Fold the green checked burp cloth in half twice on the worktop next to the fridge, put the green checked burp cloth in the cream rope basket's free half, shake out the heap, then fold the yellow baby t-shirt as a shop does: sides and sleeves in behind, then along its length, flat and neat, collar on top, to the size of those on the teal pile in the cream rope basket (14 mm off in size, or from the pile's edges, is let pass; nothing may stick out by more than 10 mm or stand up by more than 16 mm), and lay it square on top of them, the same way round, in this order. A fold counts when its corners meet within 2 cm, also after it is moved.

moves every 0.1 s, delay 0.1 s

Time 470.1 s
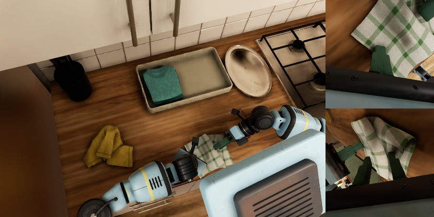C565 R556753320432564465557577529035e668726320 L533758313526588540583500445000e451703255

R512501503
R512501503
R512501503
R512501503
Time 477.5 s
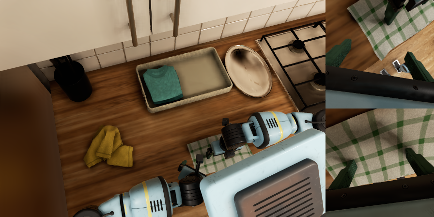C565 R560759316500600500597500525101e637703326 L536748297525585546587500451110e448697249

hold
R500501500
R500502500
R500503500
R500504500
hold
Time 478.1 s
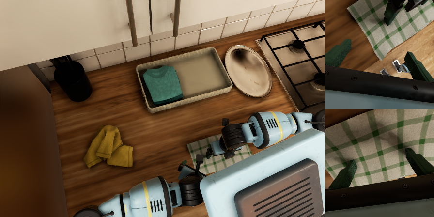C565 R560759316500600500597500525100e637704326 L536748297525585546587500451110e448697249

R500504500
hold
hold
R500503500499500500494
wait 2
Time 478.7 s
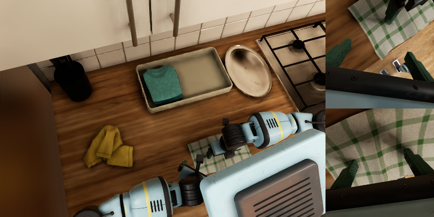C565 R560759316499600500597501525095e637704326 L536748297525585546587500451110e448697249

hold
R500504500500500500495
hold
R500503500
hold
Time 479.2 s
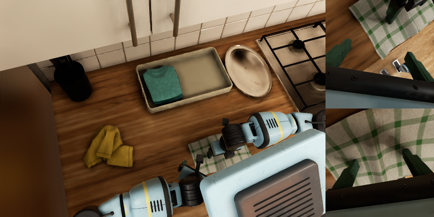C565 R560759316500600500597500525090e637704326 L536748297525585546587500451110e448697249

R500503500500500500495
hold
R500504500
hold
R500503500500500500495
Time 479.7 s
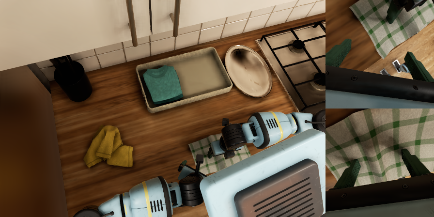C565 R560759316499600500597500525085e637704326 L536748297525585546587500451110e448697249

hold
hold
R500504500
R500504500499500500495
hold
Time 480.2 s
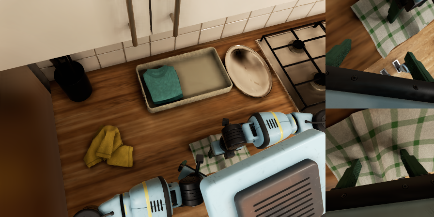C565 R560759316499600500597500525076e637704326 L536748297525585546587500451110e448697249

R500503500
hold
R500504500500500500495
hold
hold
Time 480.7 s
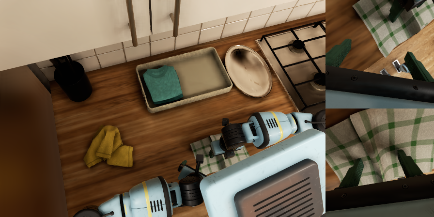C565 R560759316500600500597500525071e637704326 L536748297525585546587500451110e448697249

R500503500
R500503500500500500495
hold
hold
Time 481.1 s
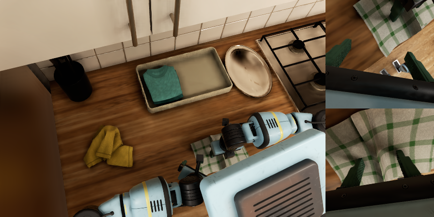C565 R560759316499600500597500525066e637704326 L536748297525585546587500451110e448697249

R500504500
R500504500499499500495
hold
R500503500500500500500
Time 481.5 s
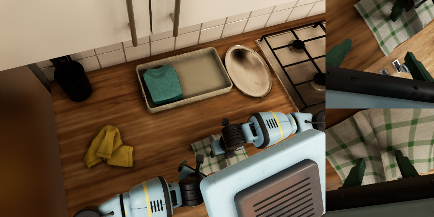C565 R560759316499600500597500526061e637704326 L536748297525585546587500451110e448697249

hold
R500504500500500500495
hold
hold
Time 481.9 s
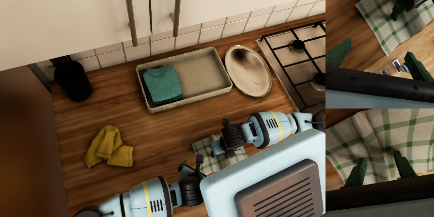C565 R560759316499600500597500526057e637704326 L536748297525585546587500451110e448697249

R501503500
R501503500500500500495
hold
R500504500
hold
R500503500499500499495
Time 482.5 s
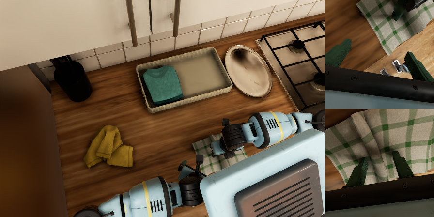C565 R560759316499600501597500526052e637704326 L536748297525585546587500451110e448697249

hold
hold
R500504500500500500500
R500504500500500500496
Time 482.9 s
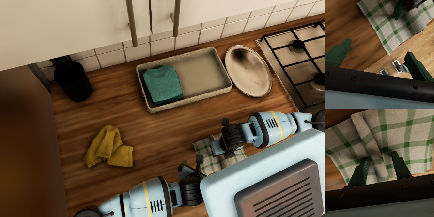C565 R560759316500600500597500526047e637704326 L536748297525585546587500451110e448697249

hold
hold
hold
R500503500500500500494
hold
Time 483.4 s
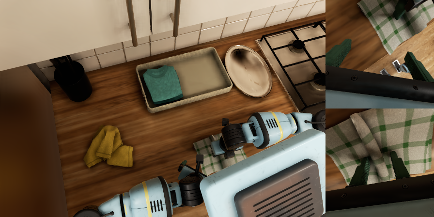C565 R560759316500600500597500526038e637704326 L536748297525585546587500451110e448697249

hold
hold
R500504500
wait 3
R500501500499500499500
R500498500499500499495
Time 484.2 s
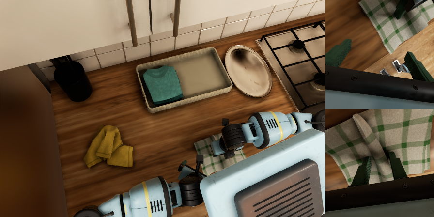C565 R560759316499600500597500526037e637704326 L536748297525585546587500451110e448697249

R499497500
R498497500500501500494
R497497499500501500496
R497498499500500500495
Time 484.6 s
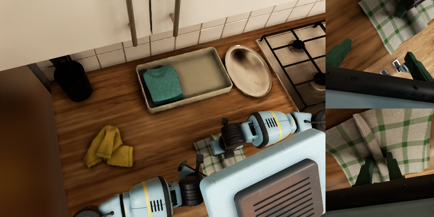C565 R559758316500600499597500525028e636704326 L536748297525585546587500451110e448697249

R497498499500500500495
R497498500500500500496
R498499500
R498499499
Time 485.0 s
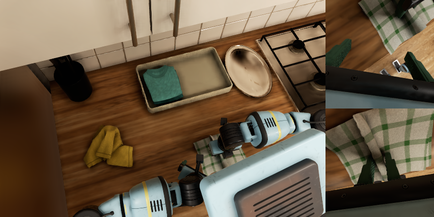C565 R558757315500600499597500525022e635703326 L536748297525585546587500451110e448697249

hold
hold
R500500500500500500494
R500501500500500500495
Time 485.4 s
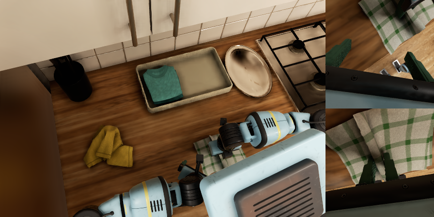C565 R558757315500600499597500525013e634703326 L536748297525585546587500451110e448697249

R500501500500500500496
R501501500
R501501501500500500494
R502501501500500500494
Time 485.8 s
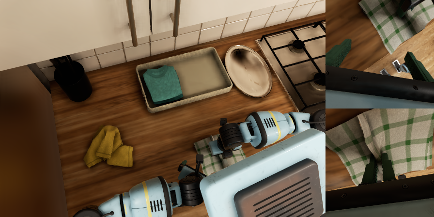C565 R558757315500600499597500525009e634703326 L536748297525585546587500451110e448697249

R502501501500500500495
hold
hold
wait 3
R500497500
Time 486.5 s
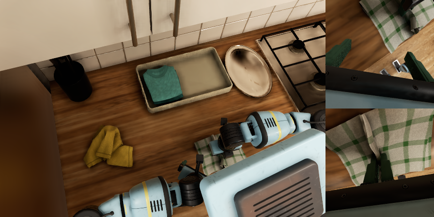C565 R558757315500600499597500525007e635703326 L536748297525585546587500451110e448697249

R500493500
R500488500500499500500
R499486501
R499485501
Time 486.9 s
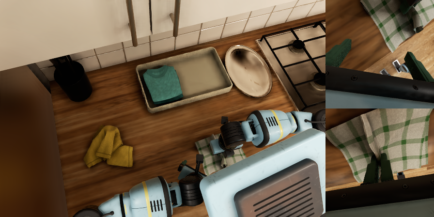C565 R558753315500600499597500526007e635702326 L536748297525585546587500451110e448697249

R499484502501499500500
R499484502
R499485502
R499485502
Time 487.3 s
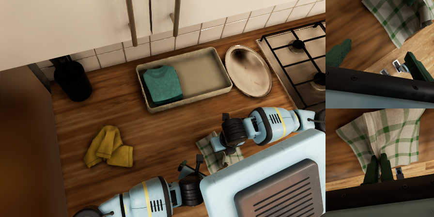C565 R558747316500600500596499527007e634699325 L536748297525585546587500451110e448697249

R498485503500499500500
R498486504
R498486504
R497485505
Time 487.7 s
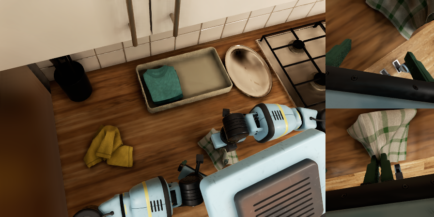C565 R557740318501600500596499528007e634696324 L536748297525585546587500451110e448697249

R496486505500499500500
R496488505
R497489505
R498492504
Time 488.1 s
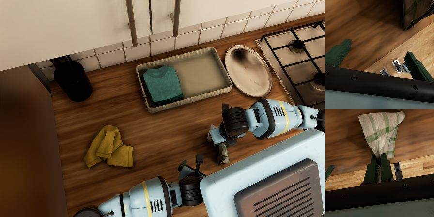C565 R556734320501600500596499529007e632693324 L536748297525585546587500451110e448697249

R498494503
hold
hold
hold
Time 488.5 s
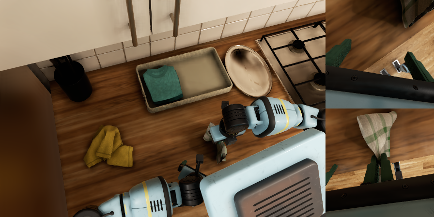C565 R555732321501600500596499529007e631692323 L536748297525585546587500451110e448697249

hold
hold
hold
hold
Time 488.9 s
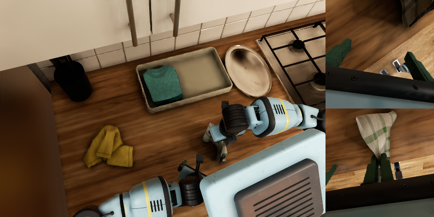C565 R555732321501600500596499529007e631692323 L536748297525585546587500451110e448697249

hold
hold
hold
hold
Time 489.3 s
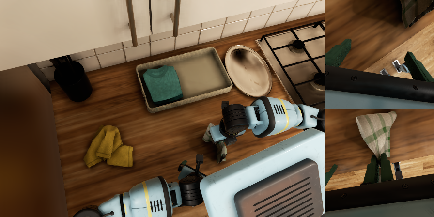C565 R555732321501600500596499529007e631692323 L536748297525585546587500451110e448697249

hold
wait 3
R499498500499500504500
R499496501498500508500e512501501
R499495501497500511500
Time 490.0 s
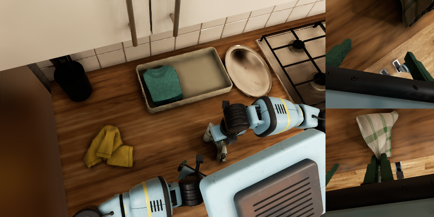C565 R555732321496600499596504529007e632692323 L536748297525585546587500451110e448697249

R499495501496500513500
R499495501495500514500
R499497502495500514500
R499498502496500514500
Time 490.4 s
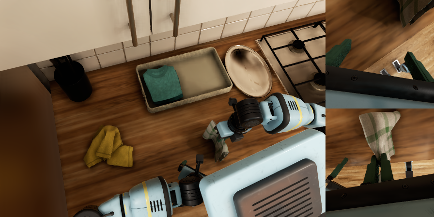C565 R554730321477597493593524528007e641696325 L536748297525585546587500451110e448698249

R500499503496500514500
R500501503496500515500
R500502503496501515500
R501503503495501514500
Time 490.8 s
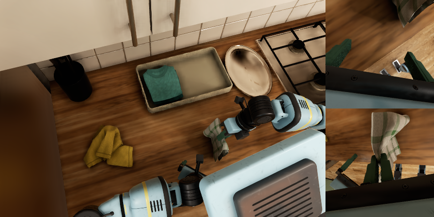C565 R554730323456589487585545526007e650703325 L536748297525585546587500451110e448698249

R502505503495500514500
R502506503496500514500e524519495
R504506504496500513500
R506506504497500509500
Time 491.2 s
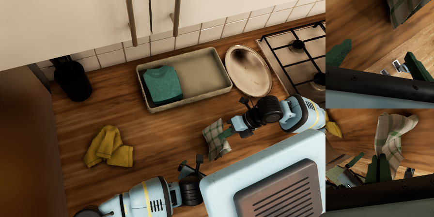C565 R555731324441579482575562522003e660713324 L536748297525585546587500451110e448698249

R507509505498500505500
R509510505499500503500 L500500500
R511511506499500503500
R512511506499500504500
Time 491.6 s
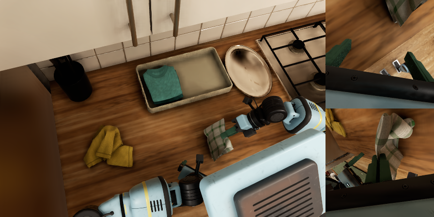C565 R558735326433572480569570520003e667719322 L536749297525585546587500451110e448697249

R512512505499500503500
R512512505499500503500
R512511505499500503500
R512511504
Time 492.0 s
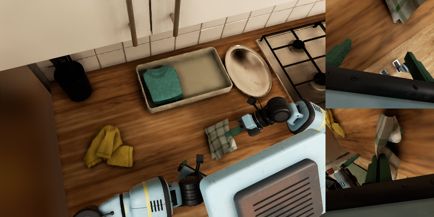C565 R563740329430568479565574519003e673724319 L536748297525585546587500451110e448697249

R512511503500500501500
R512511503500500502500
R513511504
R513510504499500501500
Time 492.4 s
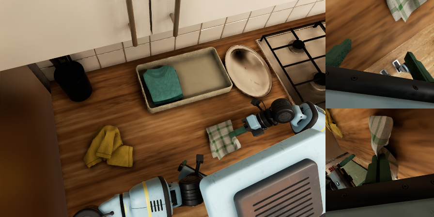C565 R569745330427565478562576519003e679727315 L536748297525585546587500451110e448697249

R512510503
R513510503500500501500
R513510504
R513510504
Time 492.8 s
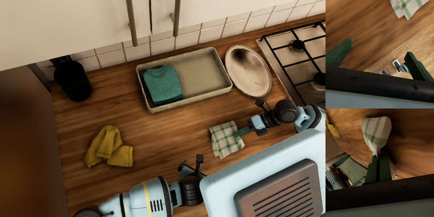C565 R574749332427564478562577518003e684729312 L536748297525585546587500451110e448697249

R512509504
R512509504
R511508503
R508506502
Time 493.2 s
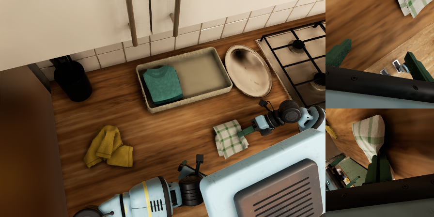C565 R580754334426564478561577519003e687731309 L536748297525585546587500451110e448697249

R505504502
R503502501
hold
hold
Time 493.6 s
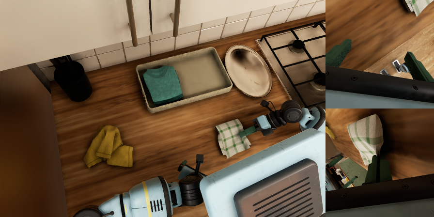C565 R582755334426564478561577518003e689731308 L536748297525585546587500451110e448697249

hold
R495496499
R490492497
R486488496e492493508
R484486495
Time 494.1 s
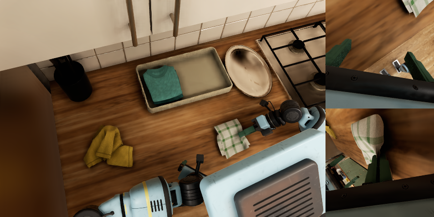C565 R580753334426564478561577518003e688731309 L536748297525585546587500451110e448697249

R482484495
R482483495
R482482495
R483482495500500501500
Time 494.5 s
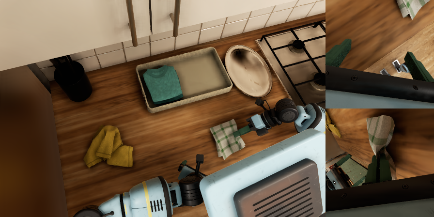C565 R573746332427564478562577518003e683728313 L536748297525585546587500451110e448698249

R483482495
R484482495499500502500
R484482495
R483482495
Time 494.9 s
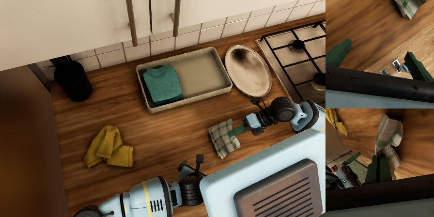C565 R565739329426563478560578518003e677726317 L536748297525585546587500451110e448698249

R482483495500500501500
R482484495500500502500
R481485495499500503500e485491507
R480486494499500503500
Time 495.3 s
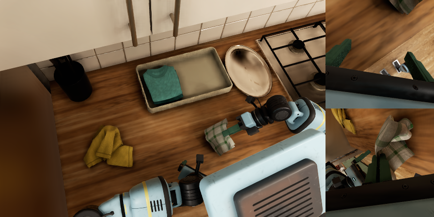C565 R558731327425562477559579518003e670723320 L536748297525585546587500451110e448698249

R481488495499500503500
R484490495
R488493496500500502500
R491495497500500502500
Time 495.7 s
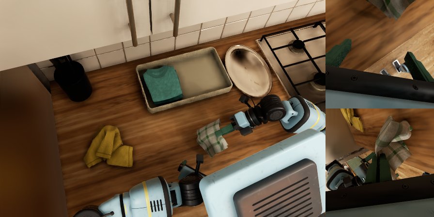C565 R550726324423559476556581517003e664720323 L536748297525585546587500451110e448698249

hold
hold
hold
R500500500
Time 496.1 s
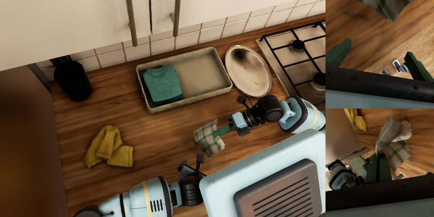C565 R547724324422557476555582517003e662720323 L536748297525585546587500451110e448698249

hold
hold
hold
hold
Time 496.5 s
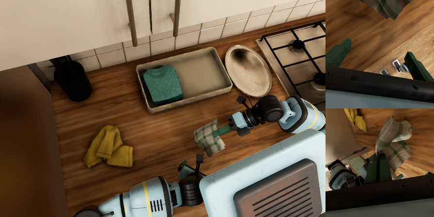C565 R547725324422557476555582517003e662720323 L536748297525585546587500451110e448698249

hold
hold
hold
hold
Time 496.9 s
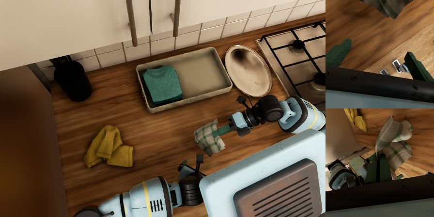C565 R547724324422557476555582517003e662720323 L536748297525585546587500451110e448698249

hold
hold
hold
hold
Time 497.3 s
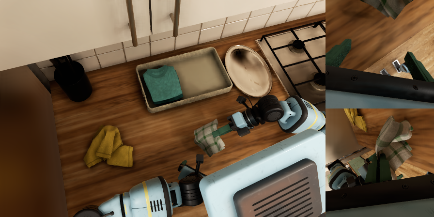C565 R547725324422557476555582517003e662720323 L536748297525585546587500451110e448698249

hold
hold
hold
hold
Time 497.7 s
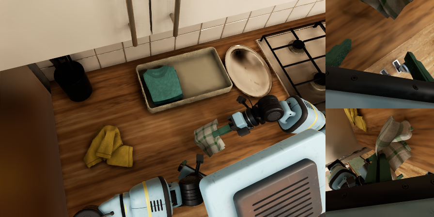C565 R547725324422557476555582517003e662720323 L536748297525585546587500451110e448698249

hold
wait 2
R500501500
R501505501499500503500
R504509501498500505500
